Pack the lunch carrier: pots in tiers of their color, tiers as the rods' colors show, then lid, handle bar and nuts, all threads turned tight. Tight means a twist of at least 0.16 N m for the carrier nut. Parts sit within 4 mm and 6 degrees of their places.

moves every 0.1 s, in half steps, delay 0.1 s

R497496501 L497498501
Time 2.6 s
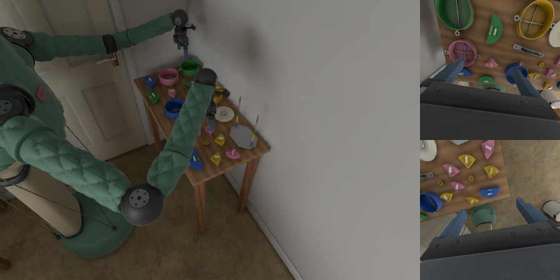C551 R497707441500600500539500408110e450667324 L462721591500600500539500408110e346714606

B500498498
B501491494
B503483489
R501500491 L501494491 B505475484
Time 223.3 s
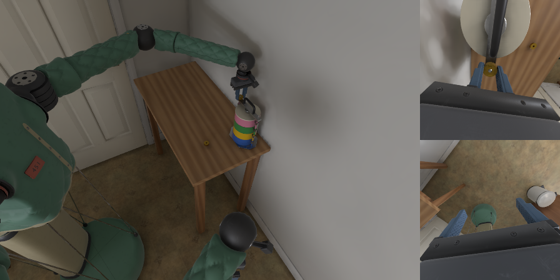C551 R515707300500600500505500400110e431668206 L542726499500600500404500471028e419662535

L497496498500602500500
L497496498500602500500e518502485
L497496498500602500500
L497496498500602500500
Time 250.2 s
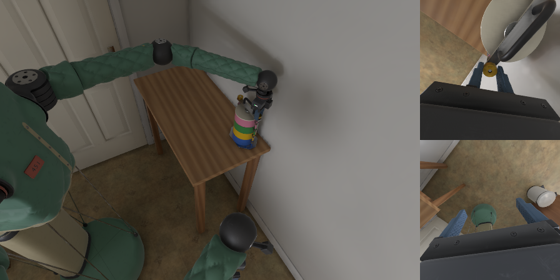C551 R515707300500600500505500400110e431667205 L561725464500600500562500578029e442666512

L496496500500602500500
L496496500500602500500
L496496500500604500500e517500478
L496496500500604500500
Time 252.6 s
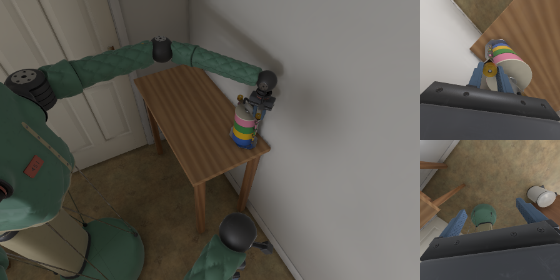C551 R515707300500600500505500400110e431667205 L561725464500600500417500555029e442663512

L497496501500602500500
L497496501500604500500e517502478
L497496501500602500500
L497496501500594500510
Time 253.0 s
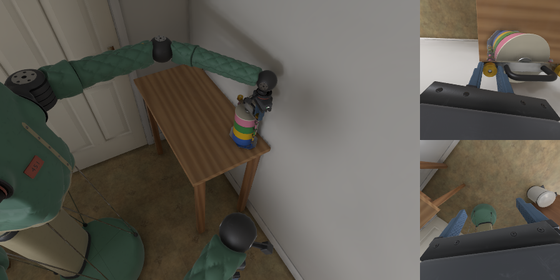C551 R515707300500600500505500400110e431667205 L561725464500600500481500598029e442662512

L497496501500560500508
hold
hold
L497496501500500500500
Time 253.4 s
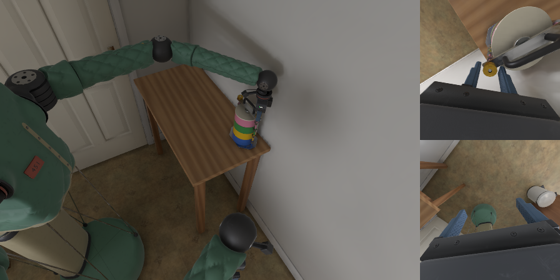C551 R515707300500600500505500400110e431667205 L561725464500600500526500597038e442662512

hold
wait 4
L496478500500484500500
L496462500500464500500
L497468501501434498500e516490479
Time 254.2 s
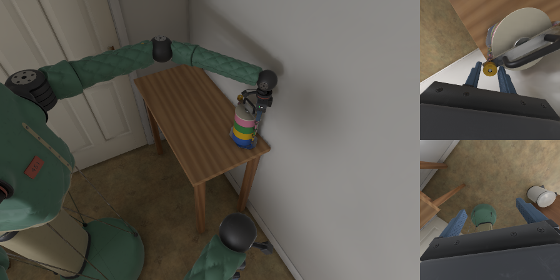C551 R515707300500600500505500400110e431668205 L561724464500600500521500598037e442662512

L497488501500408500500e515498478
L497496501500398500500e518508476
L497498501500396500500
L499498502500394500500e515506478
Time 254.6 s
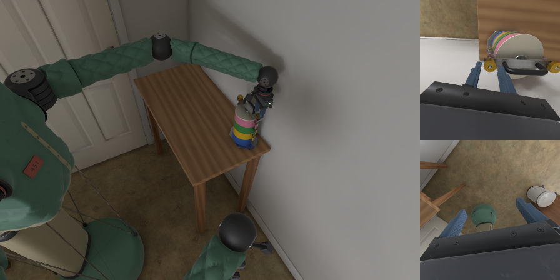C551 R515707299500600500505500400110e431667205 L561720464500600500461500592037e442660512

L499496502500394500500
L497496501500394500500
L496496500498394499500e516510479
L495498501498394499500
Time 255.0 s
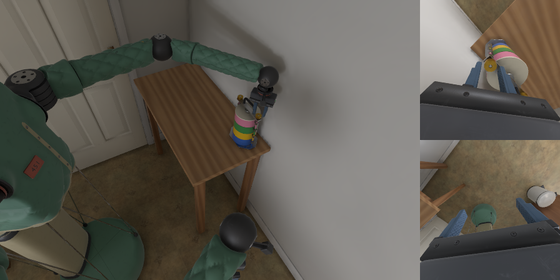C551 R515707300500600500505500400110e431667205 L561720464500600500407500536037e442661512

L496496502500396500500
L497498501500398500500e521508475
L497498501500398500500
L497496501500396500500
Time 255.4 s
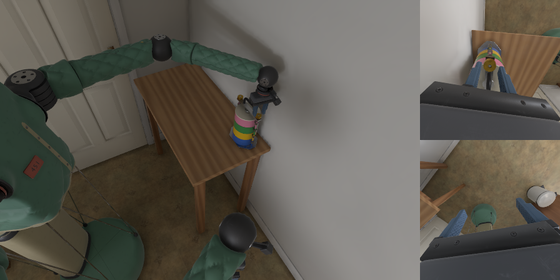C551 R515707300500600500505500400110e431667205 L561720464500600500409500458037e442661512

L497496501500394500500e515506478
L497498501500396500500
L497496501500396500500
L497498501498394499500e514510480
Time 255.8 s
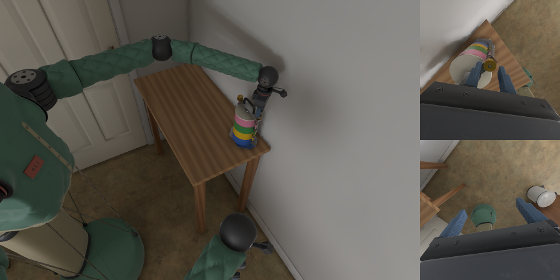C551 R515707300500600500505500400110e431667205 L561720464500600500466501406037e442661512

L497498501498394499500
L496498502500394500500
L496498500500398500500e517508478
L497496501500396500500
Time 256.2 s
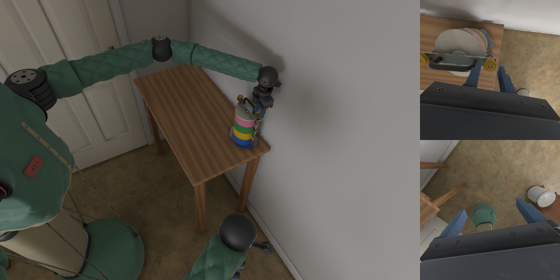C551 R515707300500600500505500400110e431667205 L561720464500600500544500410037e442662512

L497496501500394500500e515508478
L497498501498396499500
L497496501499396497500e519508479
L497498501500396500500
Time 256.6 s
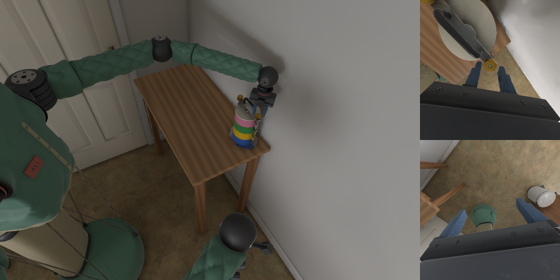C551 R515707299500600500505500400110e431667205 L561720464500600500595500469037e442662512

L497496501500398500500
L497498501500394500500e515506478
L497500501498402499500
L497514501498424499500
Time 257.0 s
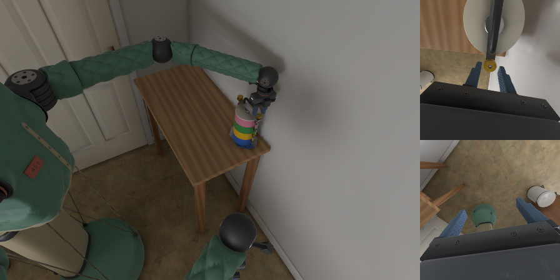C551 R515707300500600500505500400110e431667205 L561720464500600501589500546037e442663512

L495532501500452500500
L497522501501474498500
hold
L497496501500500500500
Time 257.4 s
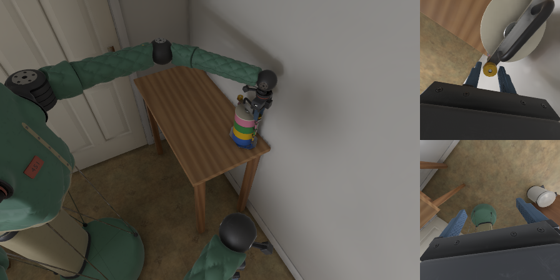C551 R515707300500600500505500400110e431667205 L561725464501600500563499578037e442666512

L497496501500502500485
hold
L497498501500500500500
hold
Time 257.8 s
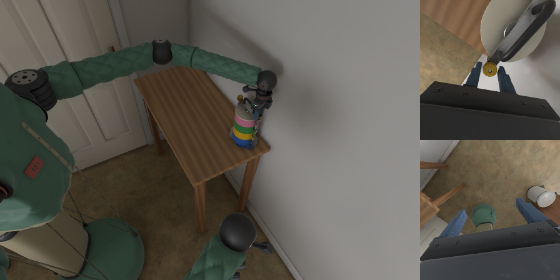C551 R515707299500600500505500400110e431667205 L561725464501600500563499578029e442666512

hold
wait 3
L497498501500544500500e517502478
L497498501500588500500
L497498501500602500500
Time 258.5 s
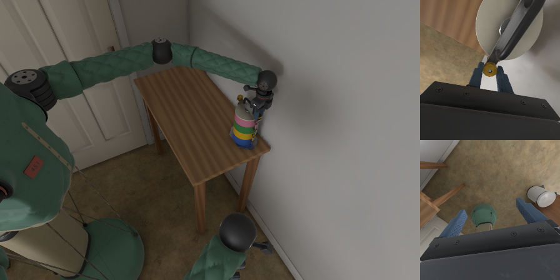C551 R515707300500600500505500400110e431667206 L561725464501600500579499562029e442665512

L497498501500602500500e517504478
L497498501502604501500
L497498501502602501500e518502476
L497498501500602500500
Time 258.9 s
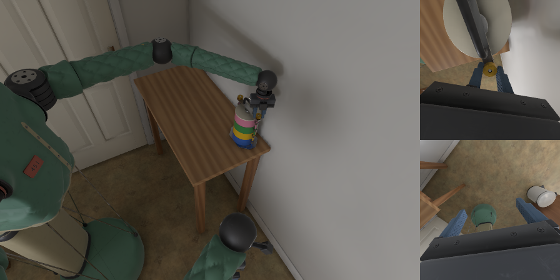C551 R515707300500600500505500400110e431667205 L561725464500600501599500488029e442665512

L497498501500600500500e514504480
L497498501500602500500
L497498501500604500500
L497498501502602501500e518502476
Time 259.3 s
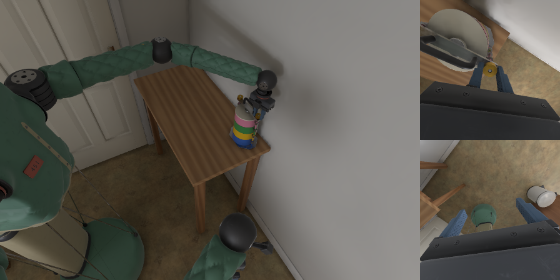C551 R515707299500600500505500400110e431667205 L561725464501600500562500422029e442664512

L497498501502602501500
L497498501500604500500
L497498501500604500500e517506478
L497498501502602501500
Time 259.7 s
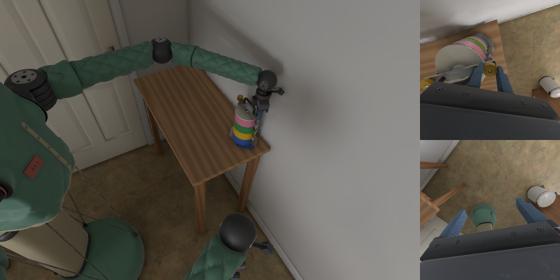C551 R515707299500600500505500400110e431667206 L561725464500600500489500401029e442664512

L497498501501602498500e516504479
L497498501500602500500
L497498501500604500500e517502478
L497498501501604498500
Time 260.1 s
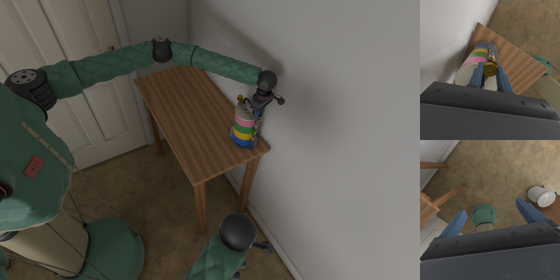C551 R515707300500600500505500400110e431667206 L561725464500600500422500437029e442663512

L497498501501602498500
L497498501500604500500e517504478
L497498501500604500500
L497498501501602498500
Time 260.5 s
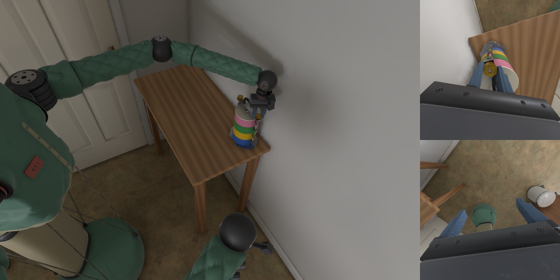C551 R515707300500600500505500400110e431667206 L561725464500600500401500511029e442662512

L497498501501600498500e516506479
L497498501500602500500
L497498501500604500500
L497498501500602500500e515508478
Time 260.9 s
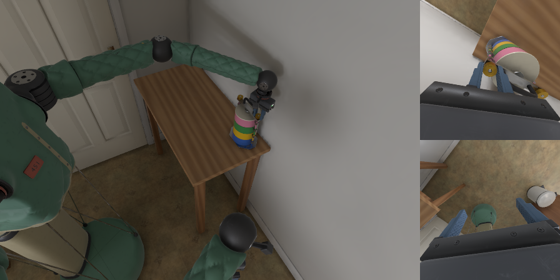C551 R515707300500600500505500400110e431667206 L561725464500600500436500577029e442662512

L497498501500604500500
L497498501501602498500e516504479
L497498501501594498510
L497498501500560500508
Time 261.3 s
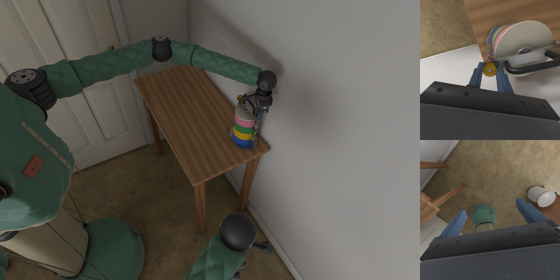C551 R515707300500600500505500400110e431667205 L561725464501600500508500600029e442662512

L497498501500522500500
hold
hold
hold
hold
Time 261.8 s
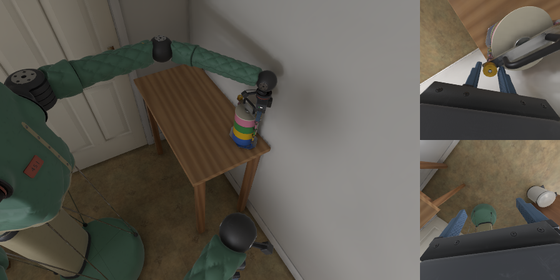C551 R515707300500600500505500400110e431667205 L561725464501600500526500597037e442662512

hold
L497478501500484500500
L497462501500464500500
L497470501500436500500e514490480
L496488500500410500500e517500478
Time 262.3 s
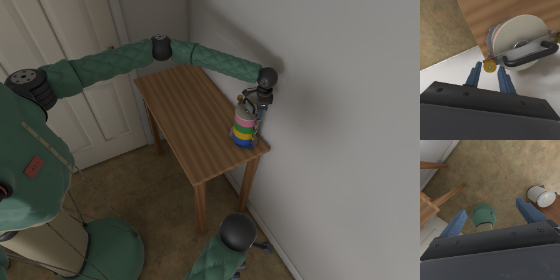C551 R515707300500600500505500400110e431667205 L561721464501600500506500600037e442661513

L497494501500398500500e515506478
L497498501500396500500
L497496501500396500500
L497498501498396499500e516506479
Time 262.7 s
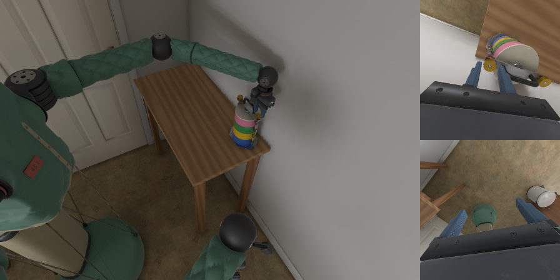C551 R515707300500600500505500400110e431667205 L561720464500600501435500576037e442660512

L497498501498394499500
L497496501500398500500
L497498501500394500500e518510476
L497496501500394500500
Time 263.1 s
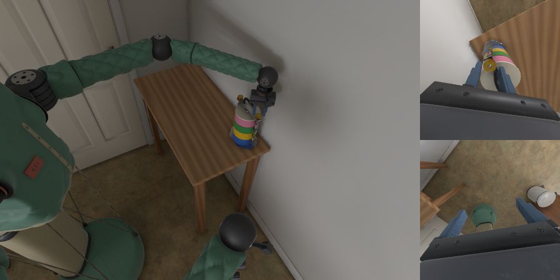C551 R515707300500600500505500400110e431667205 L561720464500600500400500507037e442660513

L497496501500394500500e518508476
L497498501500396500500
L497496501498396499500e516506479
L496498502498396499500
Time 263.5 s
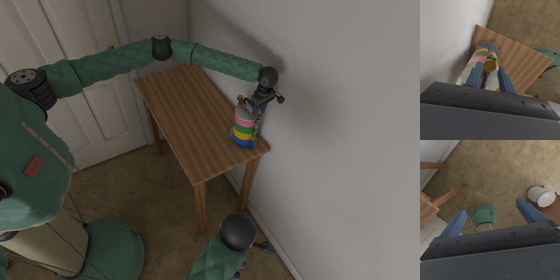C551 R515707300500600500505500400110e431667205 L561720464500600500425500434037e442661512

L496496502500394500500
L497496501500396500500e518510476
L497498501500396500500
L497498501500396500500e515504478
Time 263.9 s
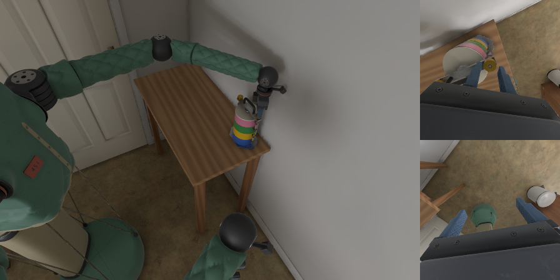C551 R515707300500600500505500400110e431667205 L561720464500600501495501400037e442661512

L496498500498394499500
L497494501498394499500
L497498501500398500500e518510476
L497498501500396500500
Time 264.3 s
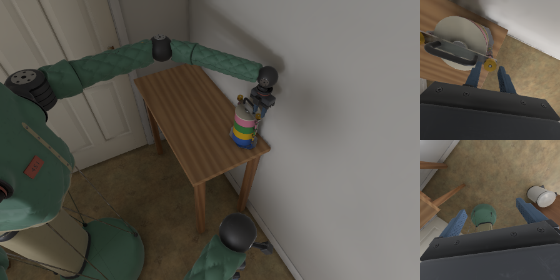C551 R515707299500600500505500400110e431667205 L561720464500600500568500427037e442661513

L497496501500394500500e515508478
L497498501500396500500
L497496501498398499500e516508479
L497498501498396499500
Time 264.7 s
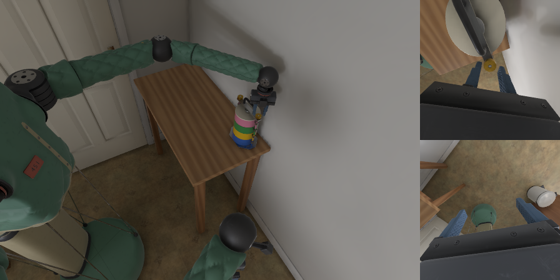C551 R515707300500600500505500400110e431667205 L561720464500600500600500498037e442662512

L496496502500396500500
L496500500500400500500e517508478
L497518501501426498500
L497530501501452498500
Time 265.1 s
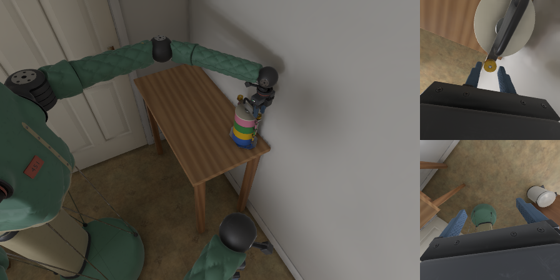C551 R515707300500600500505500400110e431667205 L561721464500600500575500567037e442662512

L497524501500476500500
hold
hold
L496496500500500500485
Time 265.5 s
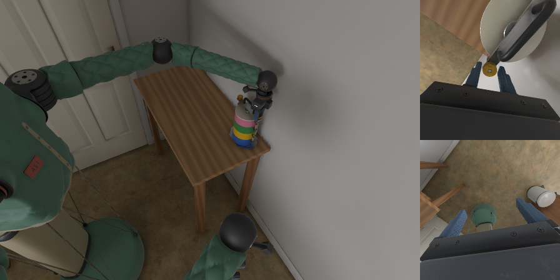C551 R515707300500600500505500400110e431667206 L561725464500600501563499578037e442664512

hold
L497498501
hold
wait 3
L497498501500544500500
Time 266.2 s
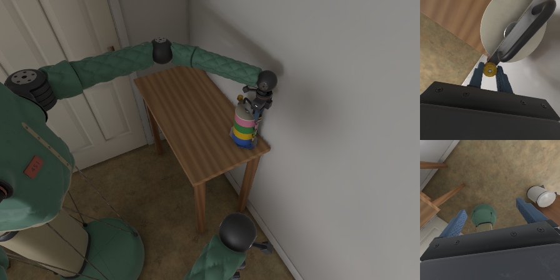C551 R515707300500600500505500400110e431667206 L561725464500600501563499578028e442665512

L497498501500588500500e517506478
L497498501500600500500
L497498501500602500500e514502480
L497498501500602500500
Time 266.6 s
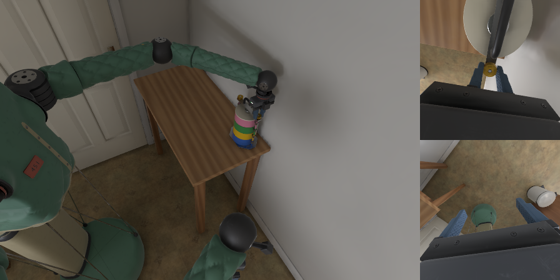C551 R515707300500600500505500400110e431667206 L561725464500600500593500536028e442664512

L497498501500602500500
L497498501500604500500e517504478
L497498501500604500500
L497498501500602500500
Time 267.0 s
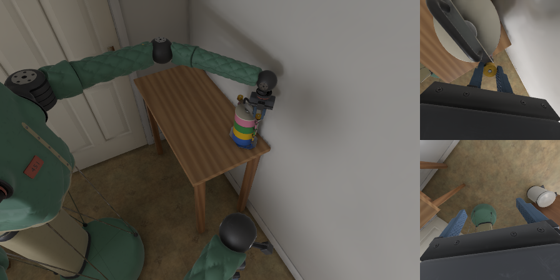C551 R515707300500600500505500400110e431667205 L561725464500600500592500460028e442664512

L498498499500602500500e518504476
L498498499500604500500
L498498499501604498500
L497498501501602498500e516506479
